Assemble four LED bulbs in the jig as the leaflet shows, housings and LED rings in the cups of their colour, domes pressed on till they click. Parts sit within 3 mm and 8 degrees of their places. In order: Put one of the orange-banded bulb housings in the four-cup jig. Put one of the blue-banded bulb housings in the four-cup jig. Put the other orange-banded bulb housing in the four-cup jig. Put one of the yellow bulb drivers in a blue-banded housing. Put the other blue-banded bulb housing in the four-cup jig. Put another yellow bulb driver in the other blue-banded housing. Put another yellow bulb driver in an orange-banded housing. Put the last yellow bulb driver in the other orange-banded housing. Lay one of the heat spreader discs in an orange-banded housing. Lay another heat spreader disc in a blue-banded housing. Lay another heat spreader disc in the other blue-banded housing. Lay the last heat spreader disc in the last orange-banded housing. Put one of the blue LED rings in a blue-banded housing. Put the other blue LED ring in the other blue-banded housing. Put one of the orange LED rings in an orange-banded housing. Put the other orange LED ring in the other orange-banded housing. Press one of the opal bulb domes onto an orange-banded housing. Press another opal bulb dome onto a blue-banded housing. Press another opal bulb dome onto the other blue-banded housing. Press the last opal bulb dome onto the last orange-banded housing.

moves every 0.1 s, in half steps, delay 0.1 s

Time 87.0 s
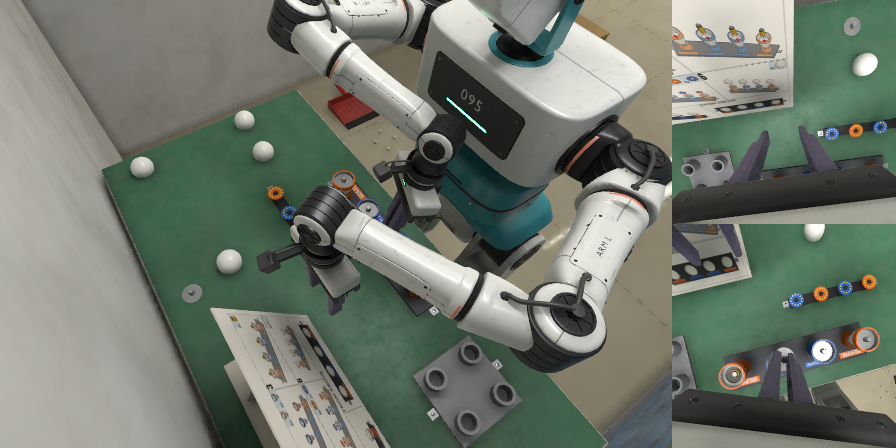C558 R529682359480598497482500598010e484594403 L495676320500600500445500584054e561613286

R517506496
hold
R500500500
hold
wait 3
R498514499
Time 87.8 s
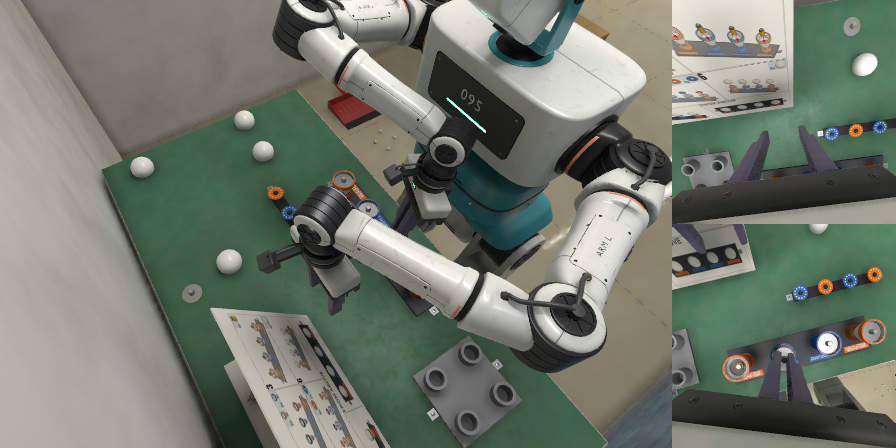C558 R531683359481598497482500598010e485595402 L494676320500600500445500584054e561613286

R497526498500502500500
R498528499
R500526500
R500518500
R500512500499500502510
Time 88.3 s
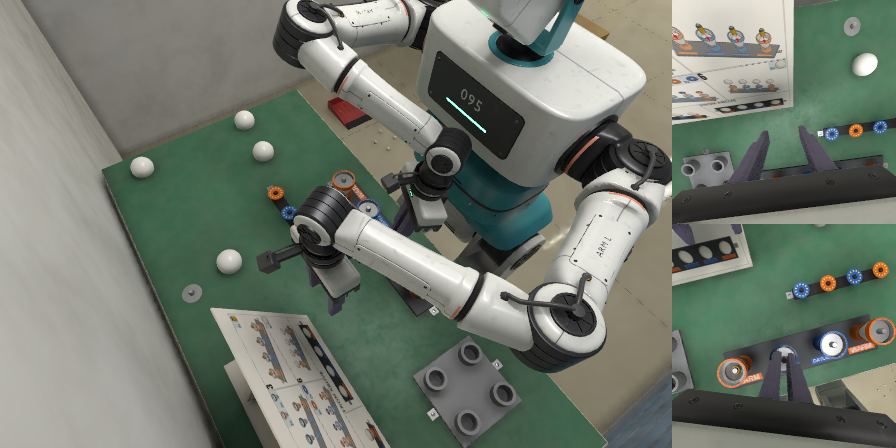C558 R531689358481598497483500598010e485598400 L495676320500600500445500584054e561613286

R500508500500500500504
hold
R500500500500500500500
hold
hold
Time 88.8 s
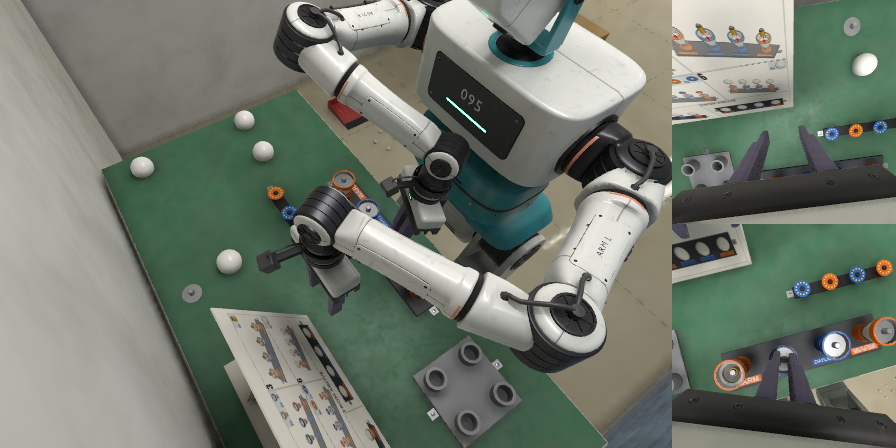C558 R531690358480598497483500599014e485599400 L494676320500600500445500584054e561613286

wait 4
R500498500
R502494501
R502484501
R494474501500498500512
R471468508499496502500
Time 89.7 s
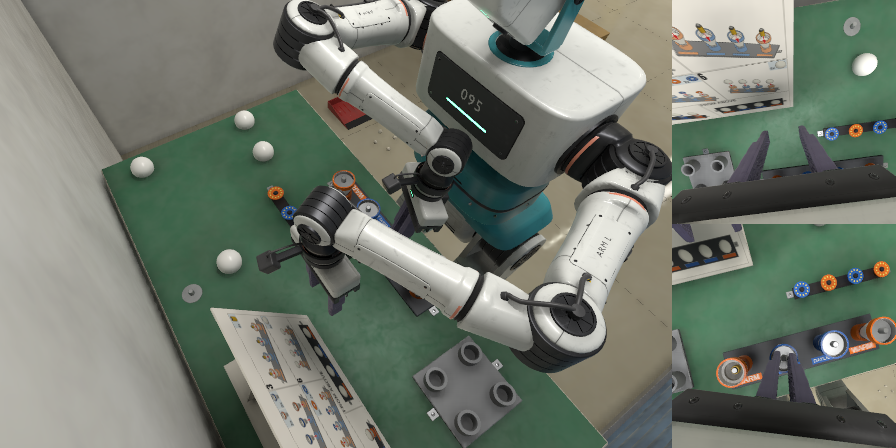C558 R530687358480598496482500598014e485597401 L495676320500600500445500584054e561613286

R445470515499494502500
R419480522501490503500
R403492525500488504500e460490581
R396498528498488506500
R398502529498488506500
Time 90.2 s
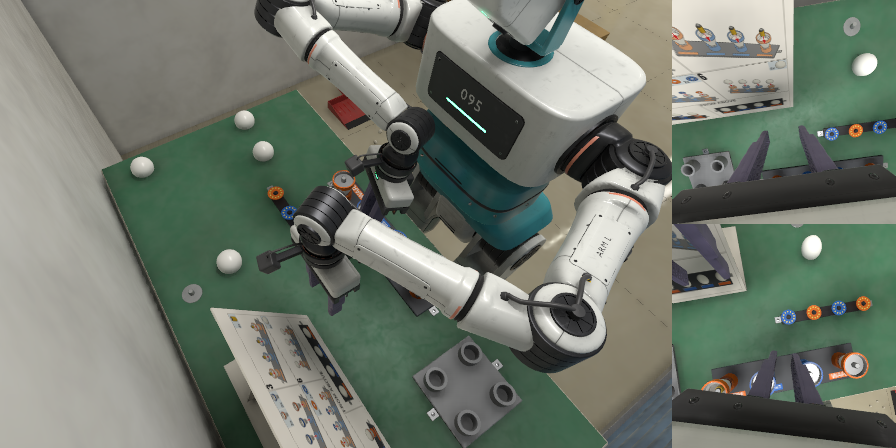C558 R508682364478597493473501596026e474594421 L494676320500600500445500584054e561613286

R397504527501488506500
R397506519501488506500
R394506510498488506500
R394506503498488506500
R396506492498488506500e494510539
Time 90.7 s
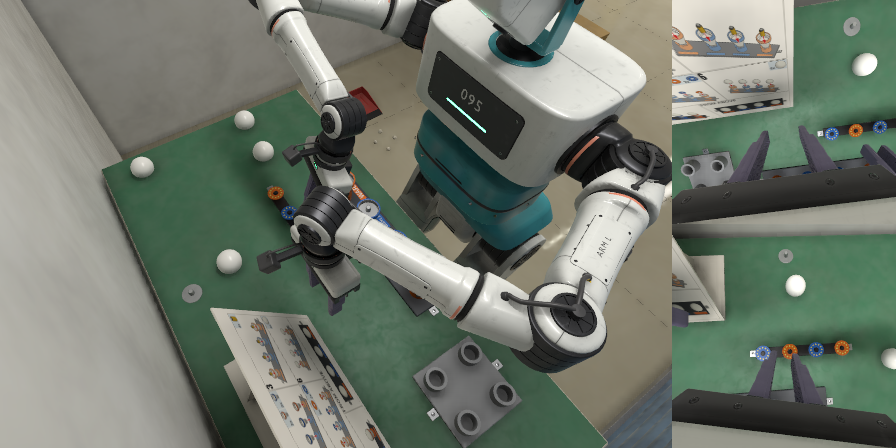C558 R479684368475596489461500592026e468598442 L494676320500600500445500584054e561613286

R396506481498488506500e495510526
R398506470496486507500e497516505
R402506460496486507500e497516491
R407506449497488505500
R412506441497488505500
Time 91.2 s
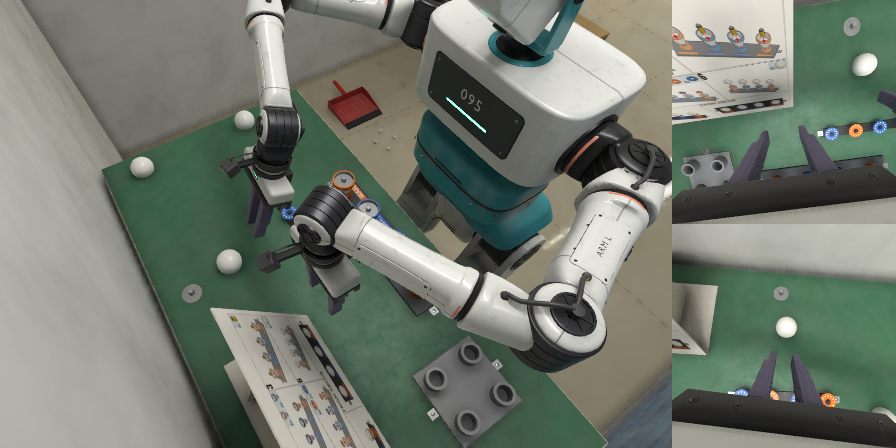C558 R451686359472595484450500587026e467602443 L494676320500600500445500584054e561613286

R416506434496488507500
R418508431496488507500
R420512429497488505500
R424518430497488505500
R436526440497490505500
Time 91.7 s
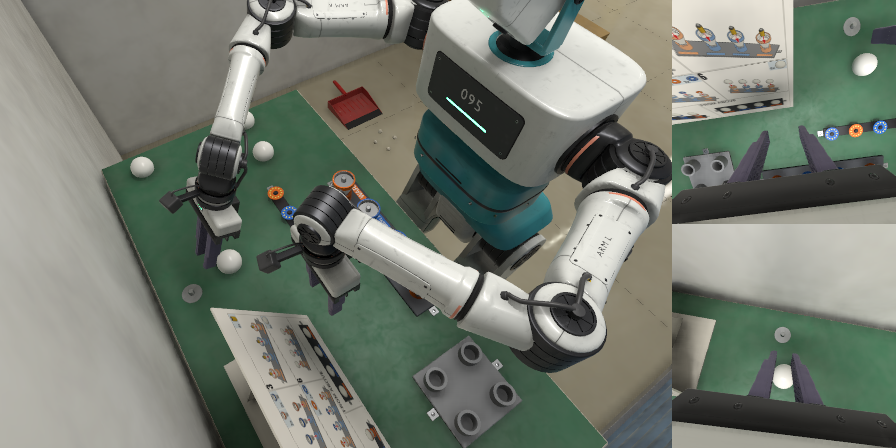C558 R428689341471593479441500581026e469611426 L494676320500600500445500584054e561613286

R449530453495492504500
R468530468495494504500
R488528482
R497516491
hold
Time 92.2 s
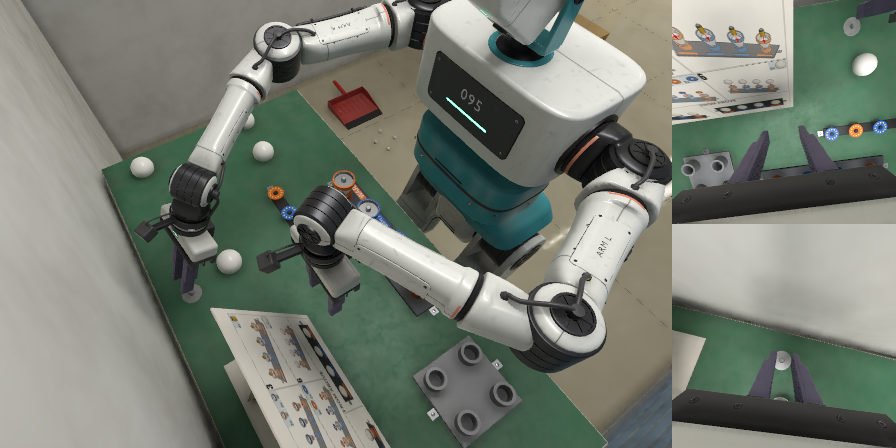C558 R420696334470592476437500578026e471619418 L494676320500600500445500584054e561613286

hold
hold
hold
R503530499
R504558498
R503552499
